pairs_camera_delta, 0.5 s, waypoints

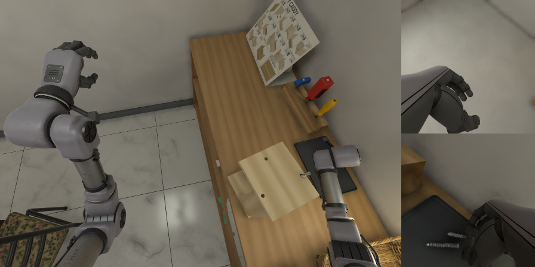R 598 117 802, 0 41 91, 96 -26 12, 0, tips 15 38 108, 21 53 109, 5 44 65, -12 41 58, -27 39 53. L -293 -183 474, -4 -40 91, -9 91 40, 36, tips 15 -21 124, 23 -72 125, 5 -73 125, -13 -72 122, -34 -74 110. Base. Head 0 66. Camera 1570, 0 -41 -91

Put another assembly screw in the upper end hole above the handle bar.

R: position x=+0 y=-12 z=-28 rotation rx=+0.0 ry=-0.1 rz=+0.0 thumb thumb_x=+1 thumb_y=+2 thumb_z=+0 index index_x=+0 index_y=-2 index_z=-1 middle middle_x=+0 middle_y=+1 middle_z=+1 ring ring_x=+0 ring_y=+0 ring_z=+0 little little_x=+0 little_y=+1 little_z=+0 | L: position x=+0 y=+0 z=+0 rotation rx=+0.0 ry=+0.1 rz=-0.1 grip=-1 thumb thumb_x=+0 thumb_y=+0 thumb_z=+0 index index_x=+0 index_y=+0 index_z=+0 middle middle_x=+0 middle_y=-1 middle_z=-1 ring ring_x=+0 ring_y=+0 ring_z=+0 little little_x=+0 little_y=+0 little_z=+0 | base forward=+0 left=+0 turn_left=+0.0
